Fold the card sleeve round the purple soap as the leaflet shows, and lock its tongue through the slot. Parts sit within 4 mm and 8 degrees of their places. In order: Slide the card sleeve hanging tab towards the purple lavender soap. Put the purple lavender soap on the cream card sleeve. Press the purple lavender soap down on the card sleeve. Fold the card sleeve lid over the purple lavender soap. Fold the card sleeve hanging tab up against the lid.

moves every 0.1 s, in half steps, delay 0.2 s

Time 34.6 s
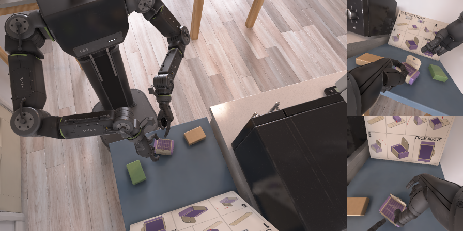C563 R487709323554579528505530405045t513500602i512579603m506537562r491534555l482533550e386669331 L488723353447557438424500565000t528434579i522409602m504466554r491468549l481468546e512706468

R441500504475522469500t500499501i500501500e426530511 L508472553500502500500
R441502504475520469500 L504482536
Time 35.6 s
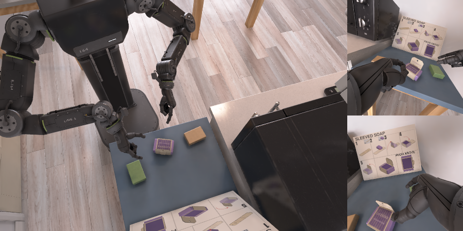C563 R474709323575566500492509401048t513498604i512581604m506537562r491534555l482533550e368677334 L490718363446557438425500566000t528434579i524408602m504466554r491468549l481468546e517699478

R498498501
hold
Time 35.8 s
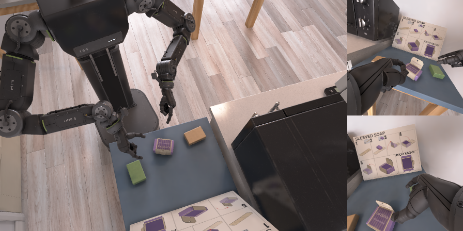C563 R474709323575566500492509401048t513498604i512581604m506537562r491534555l482533550e368677334 L490718363446557438425500566000t528434579i524408602m504466554r491468549l481468546e517699478

hold
hold
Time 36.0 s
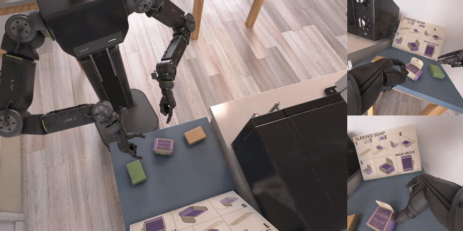C563 R474708323575566500492509401048t513498604i512581604m506537562r491534555l482533550e368677334 L490718363446557438425500566000t528434579i524408602m504466554r491468549l481468546e517699478

hold
hold
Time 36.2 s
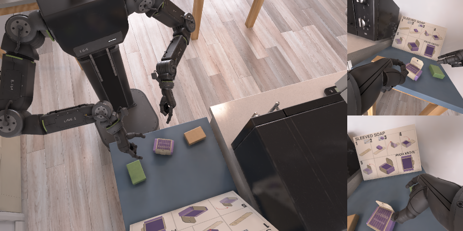C563 R474708323575566501492509401048t513498604i512581604m506537562r491534555l482533550e368677334 L490718363446557438425500566000t528434579i524408602m504466554r491468549l481468546e517699478

done
